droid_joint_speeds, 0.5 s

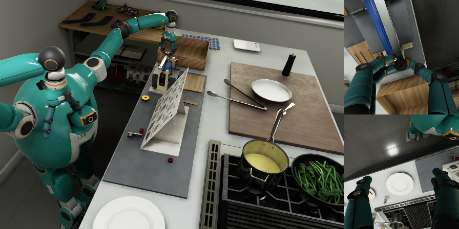R joints 4 143 42 93 -31 108 128, 277 -265 405, 0 0 -100, 0 100 0, 126, tips 0 -75 146, 12 74 147, -12 74 147. L joints 96 121 -87 59 -78 103 131, 190 752 210, -1 0 -100, -99 14 1, 28, tips 0 24 145, 12 -22 146, -12 -20 145. Torso joints 484. Base. Camera 870 -827 1078, -27 73 -62, 90 42 10

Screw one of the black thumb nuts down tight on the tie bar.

[0.00, 0.00, 0.00, 0.00, 0.00, 0.00, 0.00, 0.00, 0.000, 0.000, 0.000, 0.000, 0.000, 0.000, 0.000, 0.000, 0.000, 0.03, 0.01, -0.02, 0.02, -0.01, 0.00, 1.07, 0.76, 0.000, 0.000, 0.000, 0.000, 0.000, 0.000, 0.000, 0.000, 0.000, 0.000, -0.001, -0.001, 0.002]
